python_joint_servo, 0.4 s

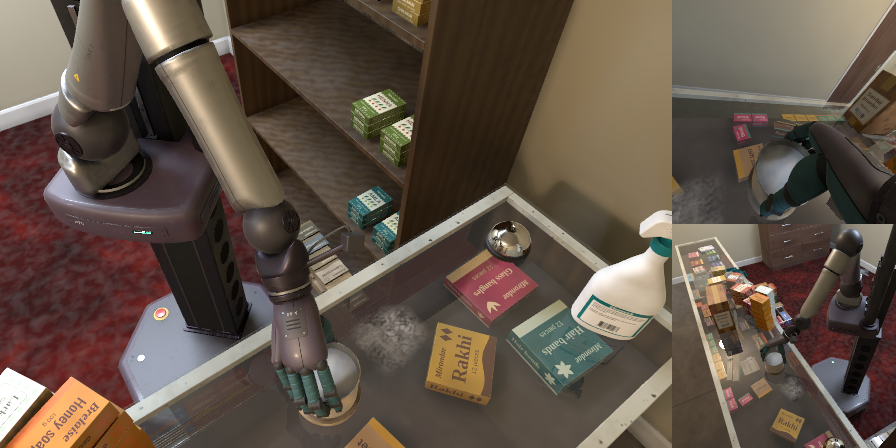R joints -78 33 -16 112 83 -16 -27, 341 454 70, 1 32 -95, 98 18 8, 88, tips 15 -6 125, 21 95 126, 4 97 125, -13 95 122, -28 93 108. Torso joints 741. Camera 640 510 760, -64 -11 -76, -17 99 0
arm.servo_j([-1.359, 0.572, -0.287, 1.957, 1.456, -0.271, -0.467])
arm.gripper.move(0.088)
arm.move_thumb(0.015, -0.006, 0.125)
arm.move_index(0.021, 0.095, 0.126)
arm.move_middle(0.004, 0.097, 0.125)
arm.move_ring(-0.013, 0.095, 0.122)
arm.move_little(-0.028, 0.093, 0.108)
torso.move(0.741)

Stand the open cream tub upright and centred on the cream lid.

arm.servo_j([-1.361, 0.575, -0.286, 1.958, 1.440, -0.276, -0.449])
arm.gripper.move(0.096)
arm.move_thumb(0.015, -0.014, 0.122)
arm.move_index(0.021, 0.104, 0.124)
arm.move_middle(0.004, 0.106, 0.124)
arm.move_ring(-0.013, 0.105, 0.121)
arm.move_little(-0.028, 0.101, 0.104)
